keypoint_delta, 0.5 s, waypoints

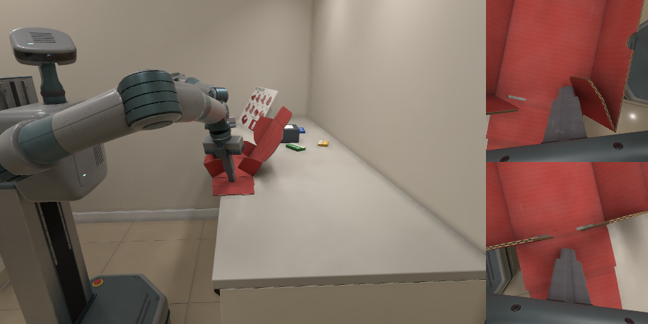R -47 396 934, 16 95 26, 95 -7 -32, 0. L -96 389 1170, 5 97 -25, -92 -5 -39, 0. Base. Camera 1274, -1 34 94, 100 2 0

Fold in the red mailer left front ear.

R503494496490502499498502497 L492471574526500502526496502 B500500500
